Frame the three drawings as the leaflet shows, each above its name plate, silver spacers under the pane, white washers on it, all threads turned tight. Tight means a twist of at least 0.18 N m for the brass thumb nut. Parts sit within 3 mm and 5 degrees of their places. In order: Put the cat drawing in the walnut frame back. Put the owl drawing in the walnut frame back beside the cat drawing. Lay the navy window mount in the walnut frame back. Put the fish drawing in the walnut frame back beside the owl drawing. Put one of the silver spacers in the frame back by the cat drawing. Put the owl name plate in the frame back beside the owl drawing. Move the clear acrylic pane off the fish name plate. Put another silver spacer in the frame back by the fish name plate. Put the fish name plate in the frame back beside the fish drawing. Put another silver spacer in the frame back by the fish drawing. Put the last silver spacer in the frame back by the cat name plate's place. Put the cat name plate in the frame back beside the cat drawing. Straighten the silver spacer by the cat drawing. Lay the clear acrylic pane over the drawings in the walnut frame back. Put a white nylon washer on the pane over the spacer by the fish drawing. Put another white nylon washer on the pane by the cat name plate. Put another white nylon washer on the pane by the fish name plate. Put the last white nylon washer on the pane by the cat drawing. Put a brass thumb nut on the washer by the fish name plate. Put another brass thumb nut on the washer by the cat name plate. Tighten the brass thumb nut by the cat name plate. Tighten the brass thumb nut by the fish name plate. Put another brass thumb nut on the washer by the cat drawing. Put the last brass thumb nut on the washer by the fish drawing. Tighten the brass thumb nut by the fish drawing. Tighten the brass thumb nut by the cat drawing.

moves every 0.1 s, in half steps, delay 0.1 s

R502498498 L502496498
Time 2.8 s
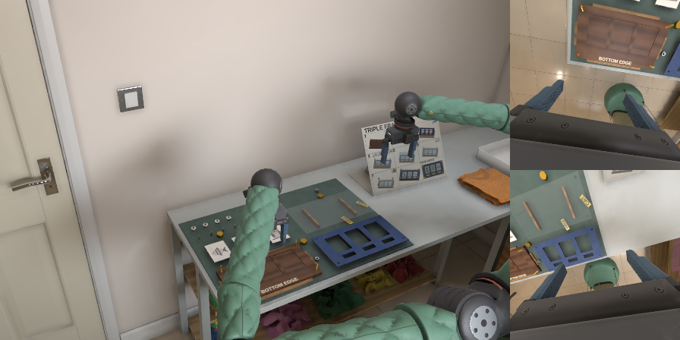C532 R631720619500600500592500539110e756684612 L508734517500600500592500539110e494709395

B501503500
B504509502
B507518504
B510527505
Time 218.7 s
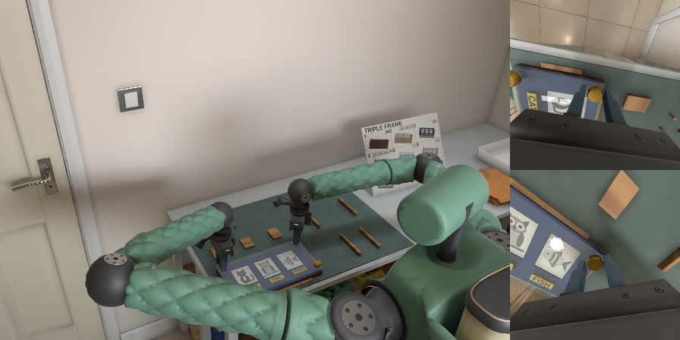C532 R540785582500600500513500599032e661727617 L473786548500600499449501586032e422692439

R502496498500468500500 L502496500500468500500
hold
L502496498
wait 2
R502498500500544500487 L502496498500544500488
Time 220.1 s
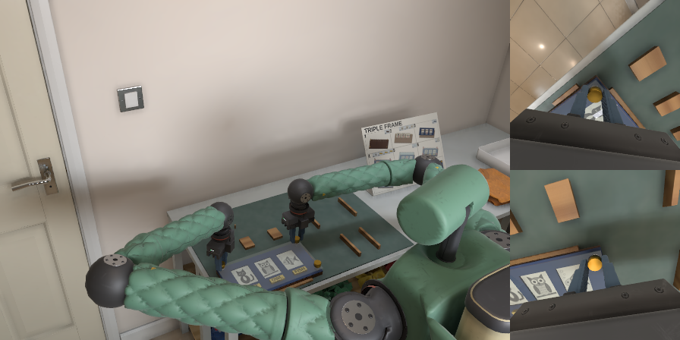C532 R540785582500600500593500536025e661729617 L473786548500600500551501586025e422693439

R504498499500614502500 L502496498500614500500e501504510
R504498499500612500500e496512499 L502496498498612500500
R504498499500612500500 L502496498498612500500e500504512
R504498499500614500500 L502496498500612500500
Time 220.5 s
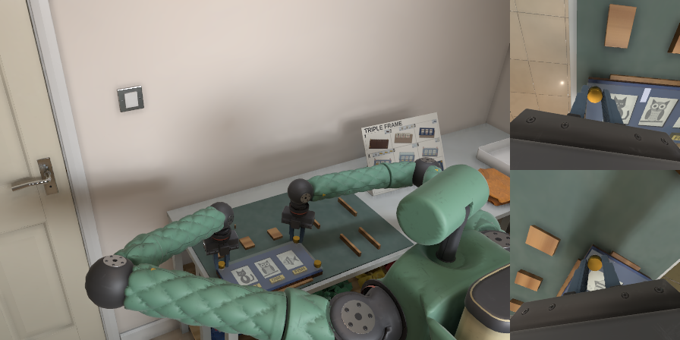C532 R540785582500600500591500459024e661732616 L473786548500600500597500523025e422694439

R504498499500614502500 L502496498500614500500e499504508
R504498499500614502500 L500496498500614500500
R504498499500612500500 L500496498498612500500e500504512
R504498499500610500500 L500496498498612500500e500502512
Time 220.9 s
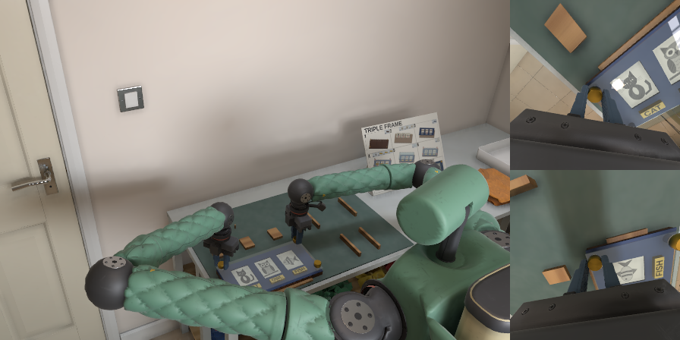C532 R540785582500600500532500405025e662735616 L473786548500600500584500446025e422695438

R504498499500612500500 L500496498500614500500
R504498499500614500500 L500496500500612500500e502504514
R504498499498612500500 L500496500500610500500
R504498499498612500500 L500496500500614500500e502500514
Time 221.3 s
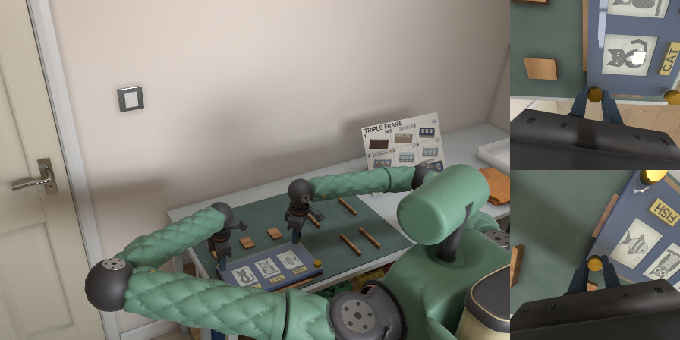C532 R540785582500600501455500411024e661738616 L473786548500600500519500402025e422695438

R504498499500612500500 L500496500500612500500
R504498499500614500500 L500496500500614502500e500502512
R502498498500612500500 L500496500500612502500
R502498498500614500500 L500498500500614500500e500504512
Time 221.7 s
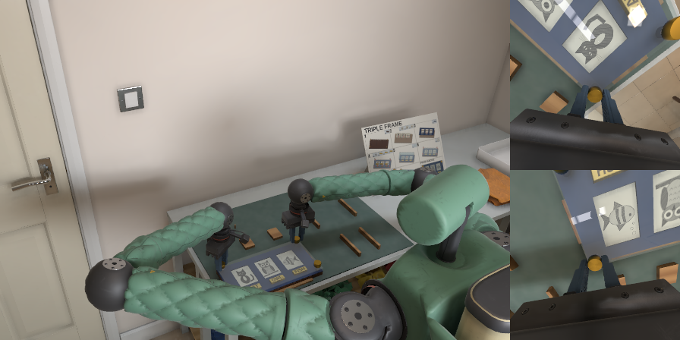C532 R540785582500600500404500471024e661742615 L473786548500600499443500418025e422695438

R502498498500614502500 L500498500500614500500
R502498498500612502500 L500498500500612500500e500502512
R502498498500610500500 L502498500500610500500
R502498498500592500500 L502498500500592500500
